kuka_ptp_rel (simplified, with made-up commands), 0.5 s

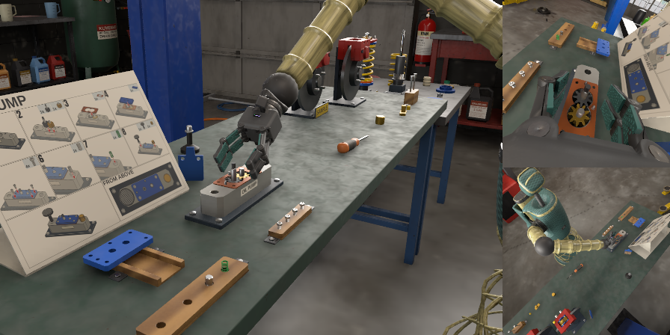R joints 126 13 41 106 60 -17 52, 723 195 89, 12 84 -53, 99 -15 0, 68. Torso joints 468. Camera 326 1094 453, 35 -87 -36, -93 -38 0

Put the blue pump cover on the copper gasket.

PTP_REL {A1 2.29, A2 -4.34, A3 -0.38, A4 -3.44, A5 0.03, A6 -2.14, A7 4.89}
